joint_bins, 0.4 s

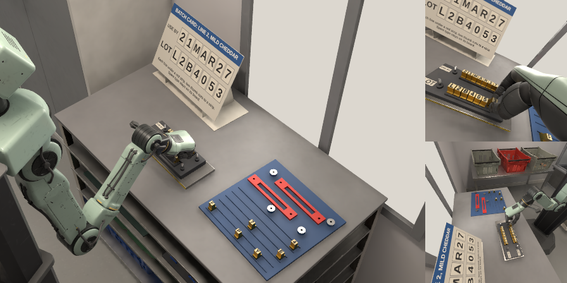R joints 19 1 127 1 -89 16, 543 -120 860, 12 15 -98, 86 -51 3, 1, tips 20 42 148, 22 70 150, 8 54 77, -13 51 68. Torso joints 587. Camera -517 -743 2249, 62 28 -73, 42 -91 0

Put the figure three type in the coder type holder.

126 126 126 124 132 127 0 128 128 128 128 128 128 128 128 128 128 128 128 128
